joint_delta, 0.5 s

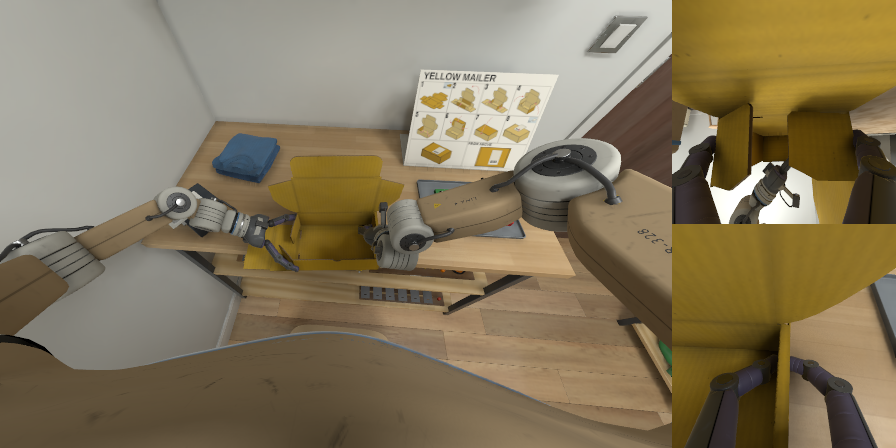R joints 79 2 -124 95 -51 -58 -98, 447 -77 31, 69 7 -72, 11 -99 0, 3, tips 0 -11 144, 0 9 143. L joints 36 41 -54 79 -53 16 -70, 379 139 31, 7 -83 -56, 100 7 1, 126, tips 0 81 142, 0 -80 141. Torso joints 545. Base. Head 5 57. Camera 88 8 600, 53 4 -84, 8 -100 0

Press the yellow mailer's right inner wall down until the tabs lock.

R484540526519436473562497t500513494i500484492 L598407430355452546439500t500464509i500558508 B500500500
